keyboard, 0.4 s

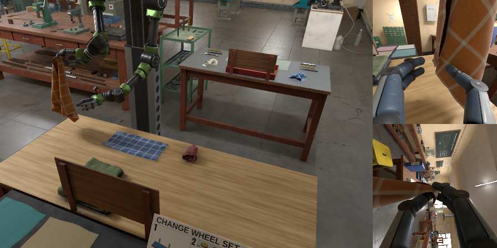R -675 542 1521, -98 -1 -22, 1 -100 0, 0, tips 0 -3 145, 12 3 148, -12 4 147. L -601 842 1522, -66 5 -75, -74 10 66, 40, tips 0 29 145, 12 -28 146, -12 -28 147. Base. Camera 1832, 2 53 85, 100 -3 0

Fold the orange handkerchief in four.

L> a15 f2 s18
